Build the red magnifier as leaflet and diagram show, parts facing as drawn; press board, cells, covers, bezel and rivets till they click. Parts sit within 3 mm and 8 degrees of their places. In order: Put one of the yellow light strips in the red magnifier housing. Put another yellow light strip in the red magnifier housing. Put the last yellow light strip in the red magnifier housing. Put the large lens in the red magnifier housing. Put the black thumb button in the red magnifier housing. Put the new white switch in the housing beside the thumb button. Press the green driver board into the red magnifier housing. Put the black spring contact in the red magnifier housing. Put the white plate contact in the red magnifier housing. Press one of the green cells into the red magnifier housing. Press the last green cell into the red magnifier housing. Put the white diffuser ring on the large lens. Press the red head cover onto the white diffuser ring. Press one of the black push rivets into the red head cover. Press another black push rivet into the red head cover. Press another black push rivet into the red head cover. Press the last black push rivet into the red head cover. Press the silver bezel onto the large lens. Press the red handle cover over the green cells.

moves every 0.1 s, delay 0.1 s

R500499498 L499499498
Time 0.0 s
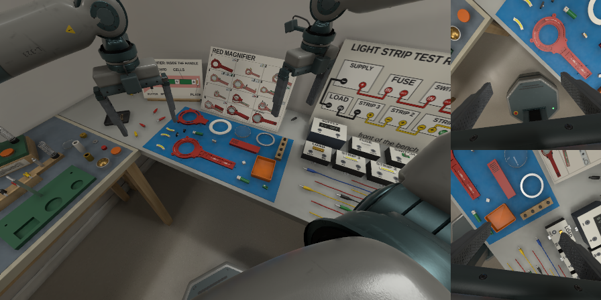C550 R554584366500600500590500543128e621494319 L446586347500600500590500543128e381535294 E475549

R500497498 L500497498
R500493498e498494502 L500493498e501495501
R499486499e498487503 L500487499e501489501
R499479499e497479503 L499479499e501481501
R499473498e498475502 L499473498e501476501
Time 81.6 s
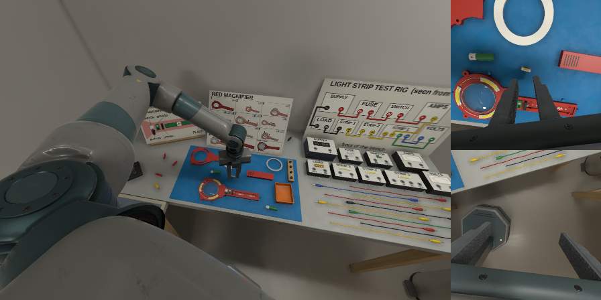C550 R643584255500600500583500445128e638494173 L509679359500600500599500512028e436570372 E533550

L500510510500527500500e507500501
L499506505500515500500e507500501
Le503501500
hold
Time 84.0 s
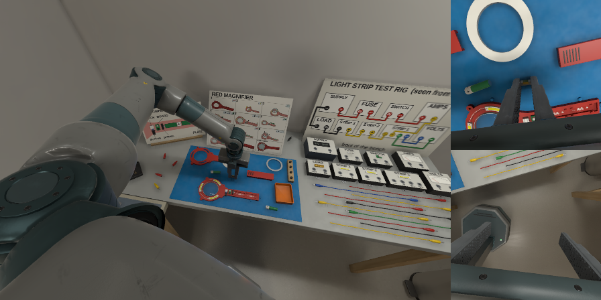C550 R643584255500600500583500445128e638494173 L509687364500600500596500474019e439572372 E533550

L503482497501492500500
L507479493500482500500
L516480483500466500500
L525484474500453500500e519506501
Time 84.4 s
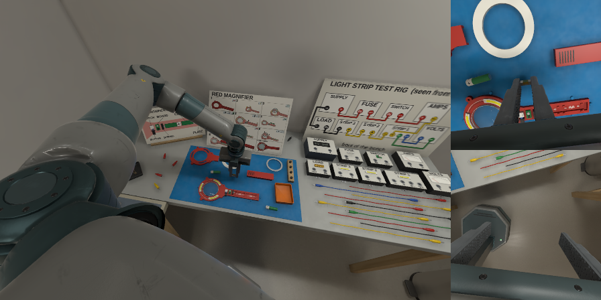C550 R643584255500600500583500445128e638494173 L511681362500600500599500485019e439570372 E533550

L532489466500445500500e528514500
L535494464500441500500e533517499
L537497463500440500500
L537500463500439499500
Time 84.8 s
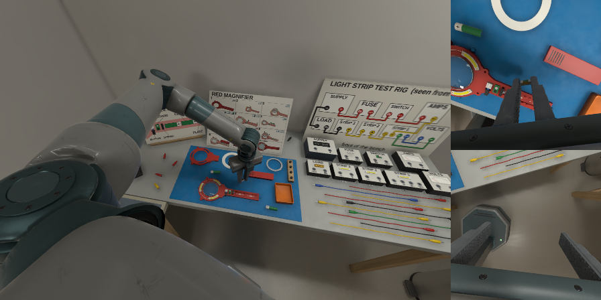C550 R643584255500600500583500445128e638494173 L521678352499600500589501545019e446573373 E533550

L536503463500440499500
L533507465500442499500
L525512473500452499500
L517516482500465500500
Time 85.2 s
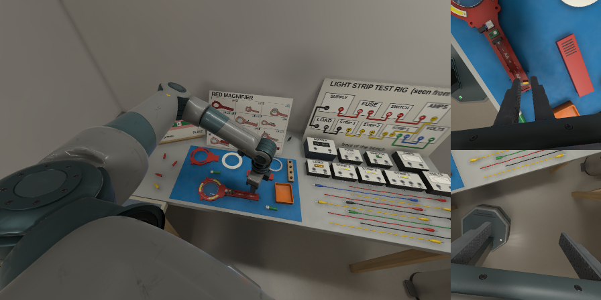C550 R643584255500600500583500445128e638494173 L533679341500600500542501591019e457582370 E533550

L508513491500479500500
hold
hold
hold
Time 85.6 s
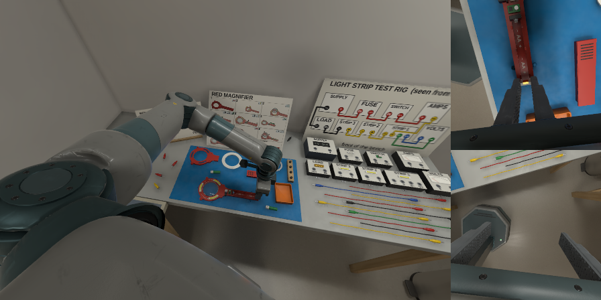C550 R643584255500600500583500445128e637494173 L536683337499600500519500598019e461589368 E533550

hold
hold
L499501499
L499503499
L499506499
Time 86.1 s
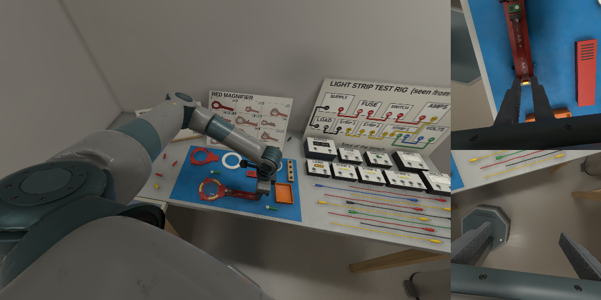C550 R643584255500600500583500445128e638494173 L536683337500600500519500598019e461589368 E533550

L499506500
L499505500
L499503500
L499503500
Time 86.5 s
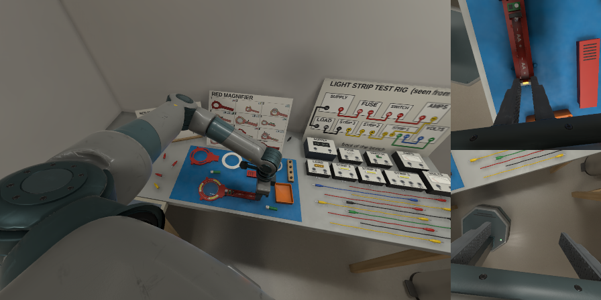C550 R643584255500600500583500445128e638494173 L536685337500600500519500598019e462590367 E533550

hold
L499501500
hold
hold
L499500500500500499510
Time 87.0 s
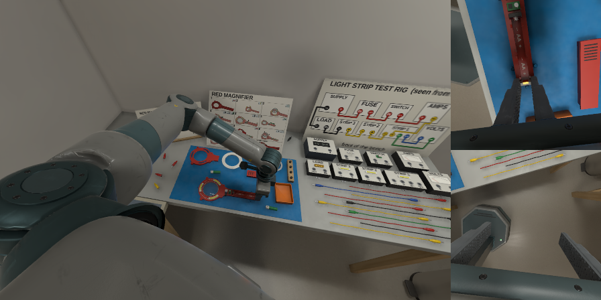C550 R643584255500600500583500445128e638494173 L536686337500600500519500598019e462591367 E533550

L499500500500500500506
hold
hold
hold
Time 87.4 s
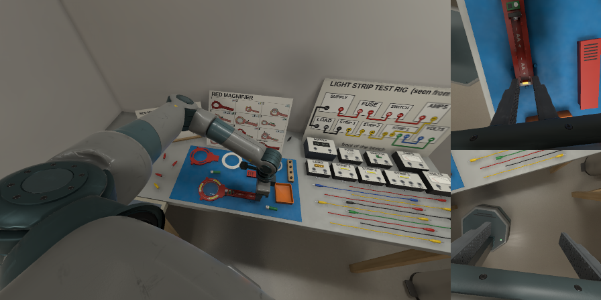C550 R643584255500600500583500445128e638494173 L536686337499600500519500598025e462591367 E533550

L499498499
L499496499
L499492499
L500488498e502492503
L502483497500501499500e504489504
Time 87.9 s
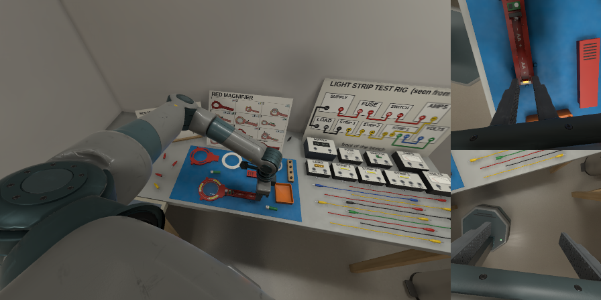C550 R643584255500600500583500445128e638494173 L537685337499600500519500598025e462591367 E533550

L508482490500502499500
L518484480500504500500
L527489471500505500497
L531495467500505500500
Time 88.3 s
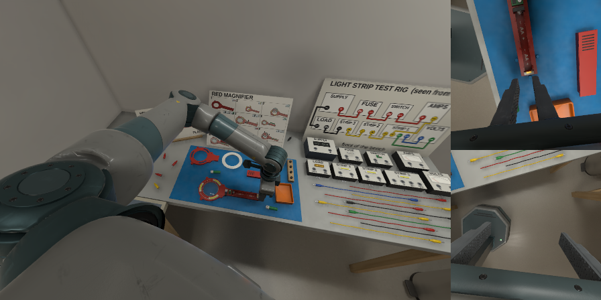C550 R643584255500600500583500445128e638494173 L540680333500600500521500598025e465587368 E533550

L528502471500504500500
L519509479500503500500
L510510488
L503508494
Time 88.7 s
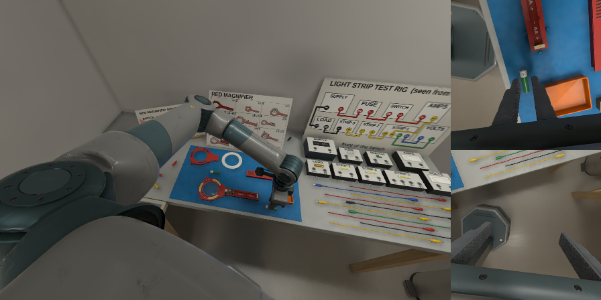C550 R643584255500600500583500445128e637494173 L549680325499600500526500597022e476590365 E533550

L500503498500501499500
hold
hold
hold
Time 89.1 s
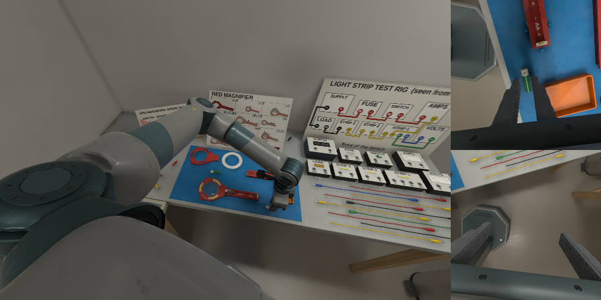C550 R643584255500600500583500445128e637494173 L550682324500600500527500596022e478592364 E533550

L500505500500498500500
L500511500500497500500
L500513500500497500500
L499512500
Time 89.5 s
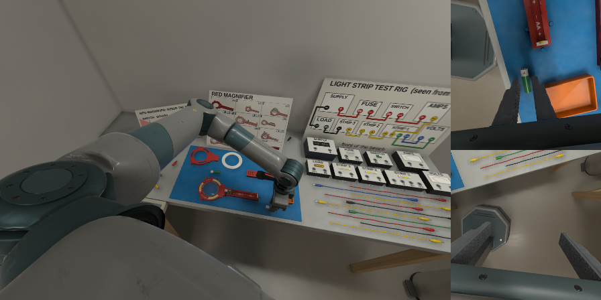C550 R643584255500600500583500445128e637494173 L550684324500600500525500597022e478592363 E533550

L499508500
hold
L499501499
hold
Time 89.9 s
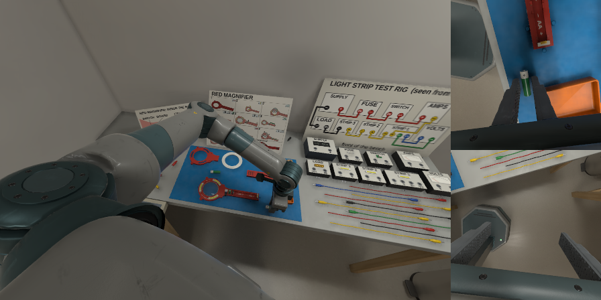C550 R643584255500600500583500445128e637494173 L550687324500600500524500597022e478595362 E533550

hold
L499499500500500500488
hold
L499500500500500500495
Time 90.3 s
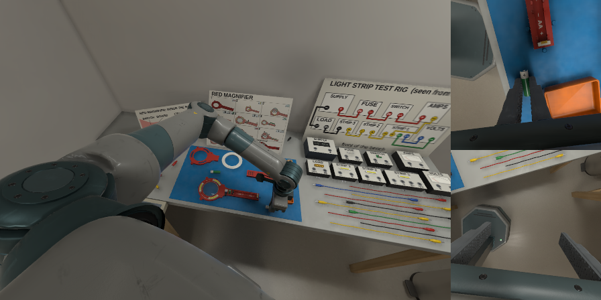C550 R643584255500600500583500445128e637494173 L550687324500600500524500597013e478595362 E533550

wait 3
L498498500
L498494500
L498489500500498500500
L497484501500488500500
L493481502500474500500e492495504
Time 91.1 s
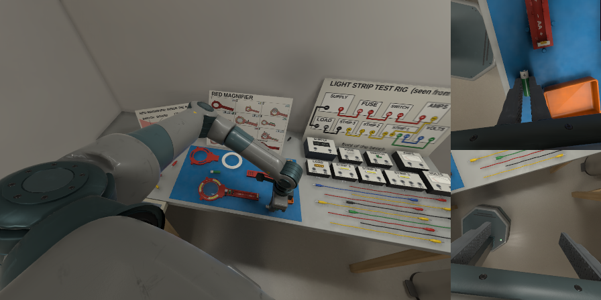C550 R643584255500600500583500445128e637494173 L550686324500600500523500597013e478594363 E533550

L487482505500459500500
L482485508500449500500
L479489509500443500500
L477492511501440500500
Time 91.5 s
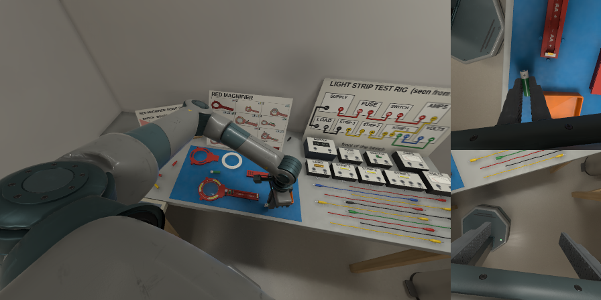C550 R643584255500600500583500445128e637494173 L548681325500600500493500600013e473594364 E533550

L476495511501439500500
L475497511500439500500
L475498512500440500500e469514496
L475499512500440500500e469513495
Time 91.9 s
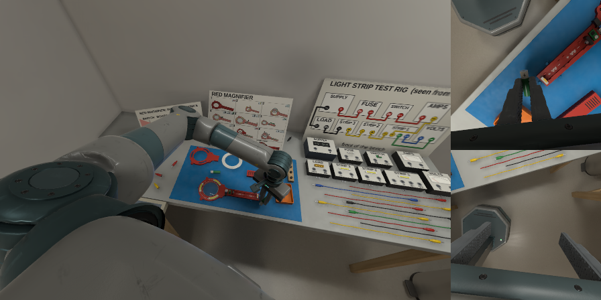C550 R643584255500600500583500445128e637494173 L540678329500600500426500567013e463599363 E533550

L475499512500440500500e470513494
L475500512500439500500e470514493
L475500512500439500500
L475500511500439501500
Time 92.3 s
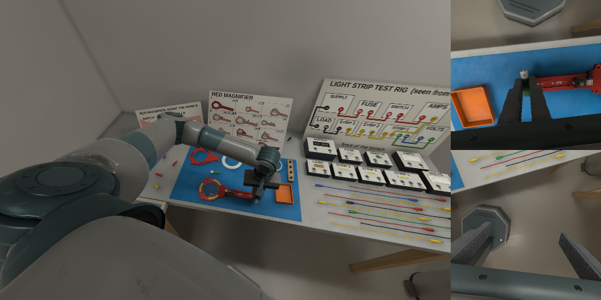C550 R643584255500600500583500445128e638494173 L532678333500600500400500505013e452604361 E533550

L475499512500439501500
L475500512500439500500
L476501512500439500500e472512488
L477503511500441500500e474515485
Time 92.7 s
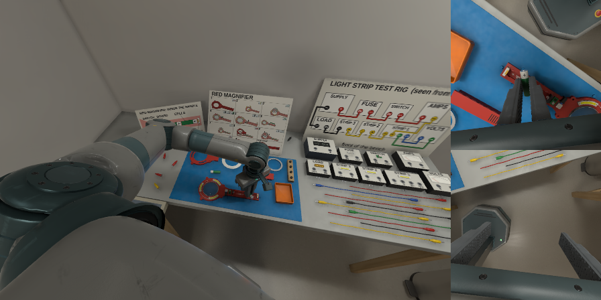C550 R643584255500600500583500445128e638494173 L524678337500600499420500440013e442609358 E533550

L483506508501451500500e480533472
L487509505501463500500e487553455
L490511503501473500500e494559447
L493508502500483501500e498544458
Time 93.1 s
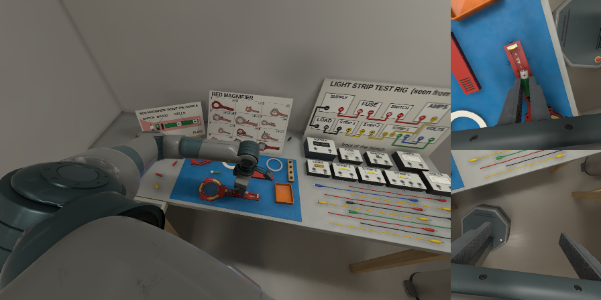C550 R643584255500600500583500445128e638494173 L519680340501600499467500406013e434618350 E533550

L495505501
hold
L499500500501499500500
hold
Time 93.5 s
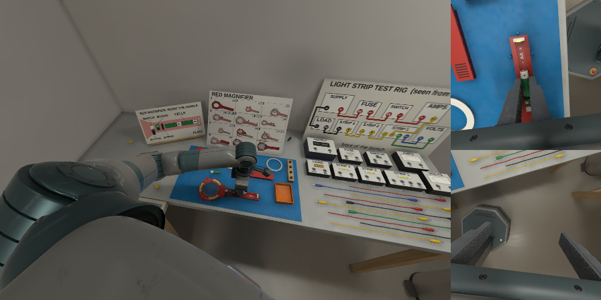C550 R643584255500600500583500445128e638494173 L517682341500600499481499402013e433629340 E533550

hold
L499500499
L499502499
L499505500
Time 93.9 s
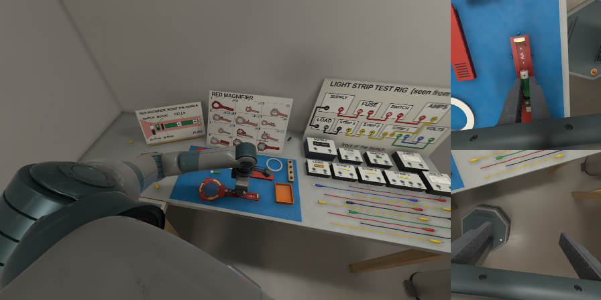C550 R643584255500600500583500445128e638494173 L517682341500600500482500402013e433629339 E533550

L499506500
L498507500
hold
L497503500
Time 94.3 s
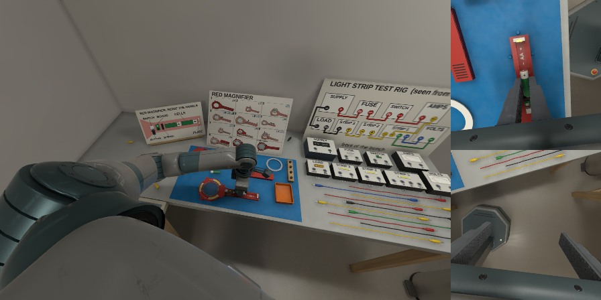C550 R643584255500600500583500445128e638494173 L517684341500600500482500402013e433630339 E533550

L497501500
hold
L498501499
L498502499
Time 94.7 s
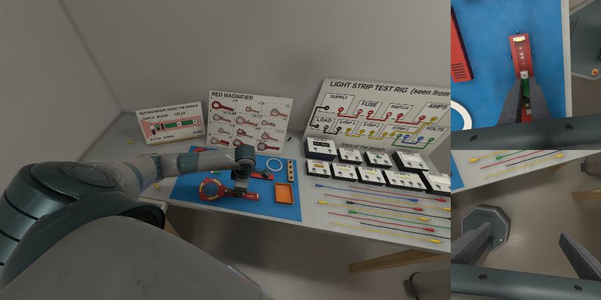C550 R643584255500600500583500445128e638494173 L517685341500600500482500402013e432630338 E533550

hold
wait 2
L499503499
L499505499
L499507499
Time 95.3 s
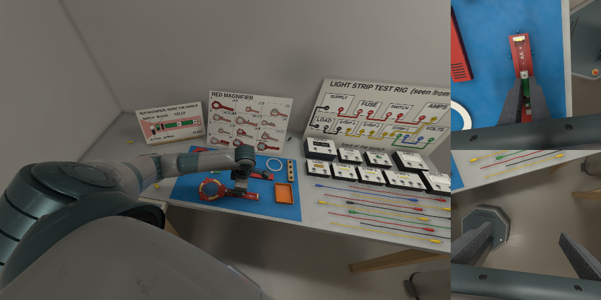C550 R643584255500600500583500445128e638494173 L517686341500600500482500402013e432630338 E533550

L499507499
L499506499
hold
L499502499
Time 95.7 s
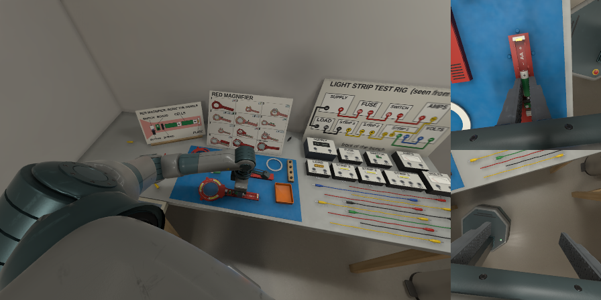C550 R643584255500600500583500445128e638494173 L517687341500600500482500402013e432630338 E533550

L499501499
L499500499
hold
hold
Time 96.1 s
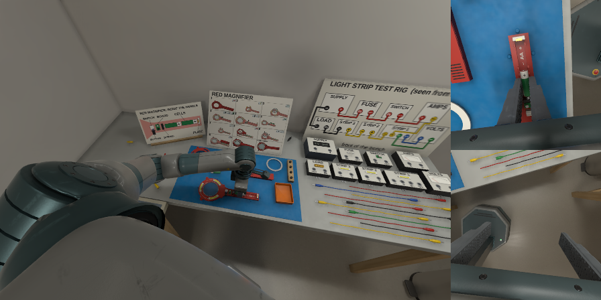C550 R643584255500600500583500445128e638494173 L517687341500600500482500402013e432630338 E533550

hold
L499500499500500500510
L499500499500500500506
L499500500
hold
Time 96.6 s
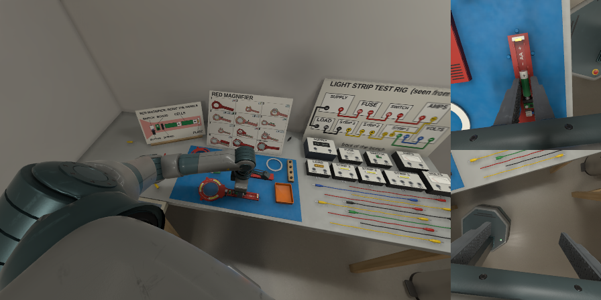C550 R643584255500600500583500445128e638494173 L517687341500600500482500402019e432630338 E533550

hold
L499498500
L499495500
L499490500
L497484501
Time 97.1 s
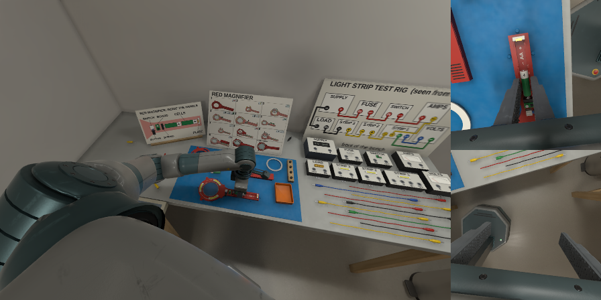C550 R643584255500600500583500445128e638494173 L517686341500600500482500402019e432630338 E533550

L494479504
L484478514500499500500
L470482529500497500500
L455488543500496500503
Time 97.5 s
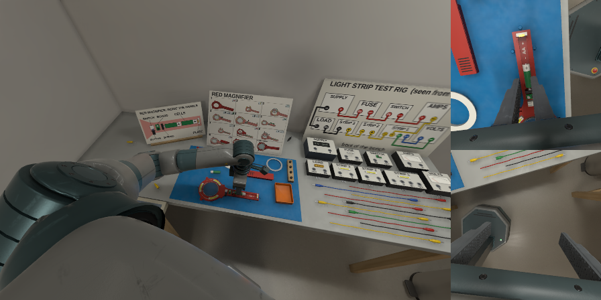C550 R643584255500600500583500445128e638494173 L514680344500600500482500402019e431628340 E533550

L445494553499495500500
L443498555500495500500e450468508
L445500553500496500500
L456505543500497500500
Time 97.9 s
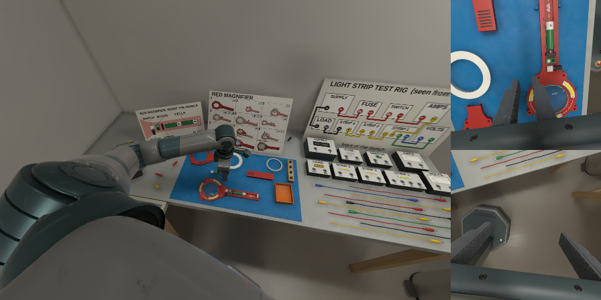C550 R643584255500600500583500445128e638494173 L500678358500600500487500401022e417620343 E533550

L469511530500497500500
L482513518
L491510508
L496504503
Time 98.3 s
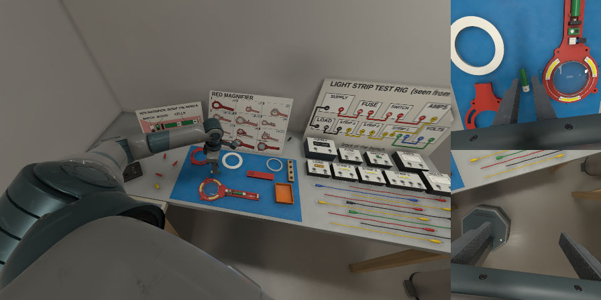C550 R643584255500600500583500445128e638494173 L488682370500600499490499400022e408614343 E533550

hold
hold
hold
L500499499501519500500
L500499499500538500500
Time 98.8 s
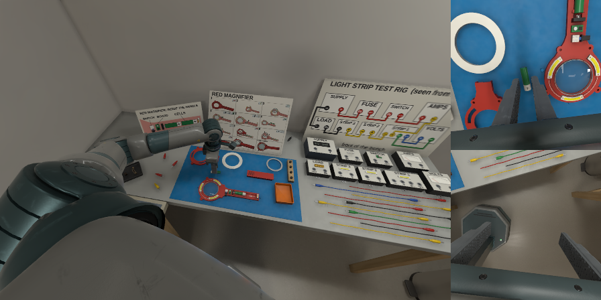C550 R643584255500600500583500445128e638494173 L487682371500600500490500400022e407614343 E533550

L500499499500553500500
L499499499500558500500
L499499500500560499500
L499499500500560499500
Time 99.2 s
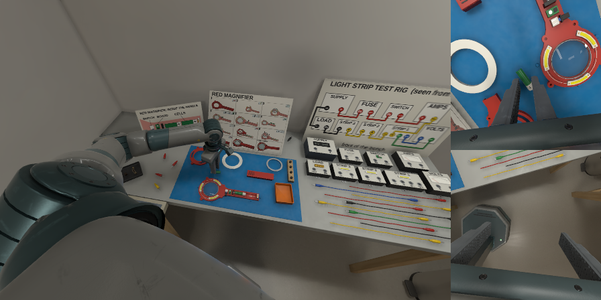C550 R643584255500600500583500445128e638494173 L487682371499600500445500417022e407610345 E533550

L500499500500560499500
L499500499500560500500
L499499499500560500500
L499499499500560500500
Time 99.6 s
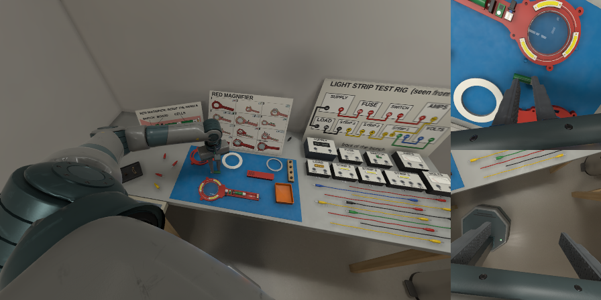C550 R643584255500600500583500445128e638494173 L487682371500600500404500470022e406605348 E533550

L500499499500560500500
L500499500500561500500
L499499500500561500500
L499499500500560500500
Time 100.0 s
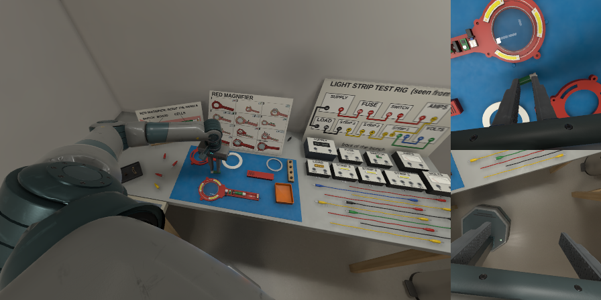C550 R643584255500600500583500445128e638494173 L488682371500600500404500530022e406602351 E533550

L499499499500560500500
L500499499500560500500e502487509
L500499499499560500500
L500499499499557500500
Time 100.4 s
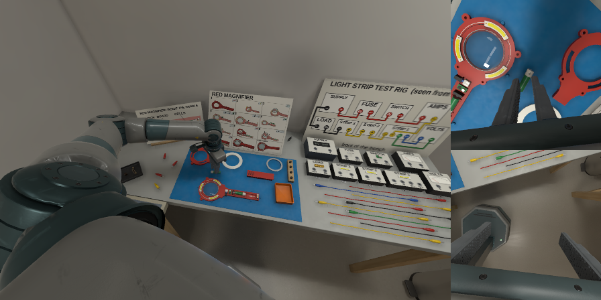C550 R643584255500600500583500445128e638494173 L487682371499600500452499588022e406598353 E533550

L499499500500541500500
L499499499500523499500
hold
hold
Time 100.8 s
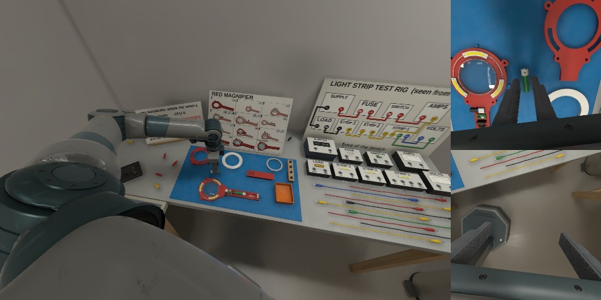C550 R643584255500600500583500445128e638494173 L487682371500600500502500600022e406595355 E533550

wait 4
L500499500
hold
hold
L500506499
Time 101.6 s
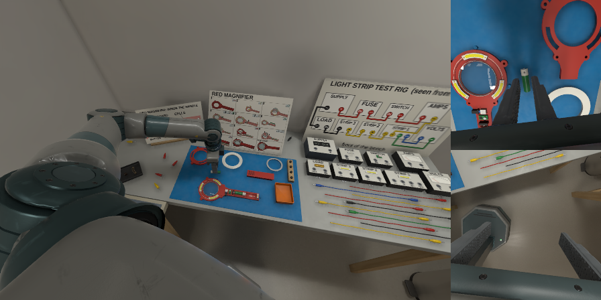C550 R643584255500600500583500445128e638494173 L488682371500600500504500600022e406594355 E533550

L500512499
L500514499
L500512499
L500507500
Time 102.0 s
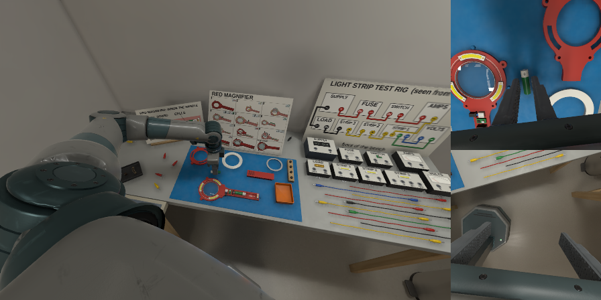C550 R643584255500600500583500445128e638494173 L488685371500600500504500600022e407596354 E533550

L499504499
hold
hold
L500500499
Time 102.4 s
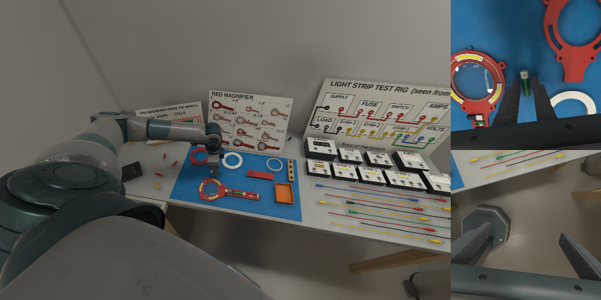C550 R643584255500600500583500445128e638494173 L488687371500600500504500600022e407597354 E533550

L500500500500500500488
hold
L499499499500500500495
L499499499
hold
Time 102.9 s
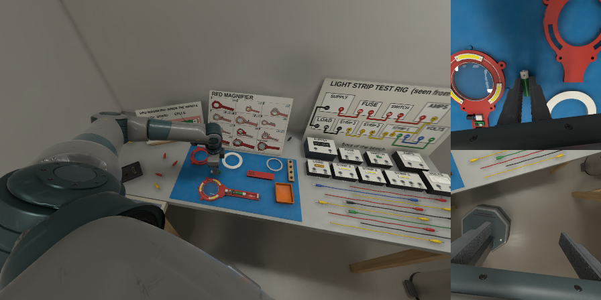C550 R643584255500600500583500445128e638494173 L488687371500600500504500600013e407597354 E533550

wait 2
L500495499
L500489499500499500500
L502483498500491500500
L505479495500480500500
L513479490500465500500
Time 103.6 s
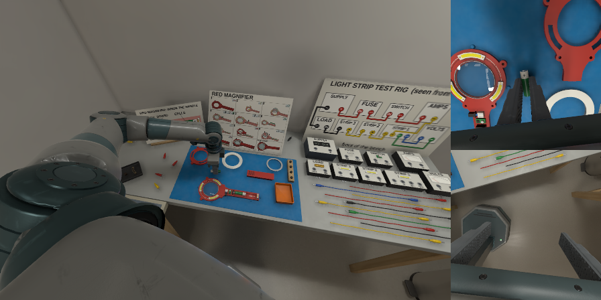C550 R643584255500600500583500445128e638494173 L488685371500600500503500600013e407596354 E533550

L520482484500453500500
L525487479500446500500
L528491477500443500500
L529495476500442500500
